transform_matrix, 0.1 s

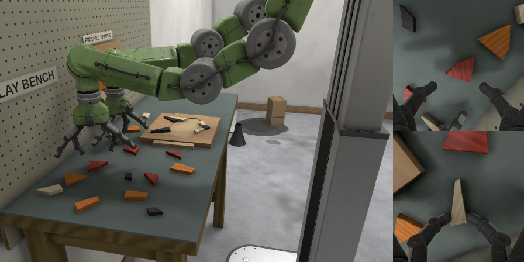R 608 26 17, 0 0 -100, 50 86 0, 126, tips 18 -102 129, 18 105 126, -18 18 147, -18 -19 147. L 586 212 55, 0 0 -100, 88 47 0, 126, tips 18 99 131, 18 -103 128, -18 -41 147, -18 41 147. Base. Camera 142 895 449, 20 -90 -39, -98 -22 0
right matrix: -0.864 0.504 0.000 0.608 0.504 0.864 0.001 0.026 0.001 0.001 -1.000 0.017; gripper: 0.126; thumb: 0.018 -0.102 0.129; index: 0.018 0.105 0.126; middle: -0.018 0.018 0.147; ring: -0.018 -0.019 0.147
left matrix: -0.467 0.884 0.003 0.586 0.884 0.467 0.001 0.212 0.000 0.003 -1.000 0.055; gripper: 0.126; thumb: 0.018 0.099 0.131; index: 0.018 -0.103 0.128; middle: -0.018 -0.041 0.147; ring: -0.018 0.041 0.147
base: 0.000 0.000 0.000

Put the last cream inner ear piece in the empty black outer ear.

right matrix: -0.864 0.504 -0.001 0.608 0.504 0.864 0.001 0.026 0.001 0.000 -1.000 0.017; thumb: 0.018 -0.102 0.130; index: 0.018 0.106 0.126; middle: -0.018 0.012 0.145; ring: -0.018 -0.012 0.145
left index: 0.018 -0.103 0.129; ring: -0.018 0.040 0.147
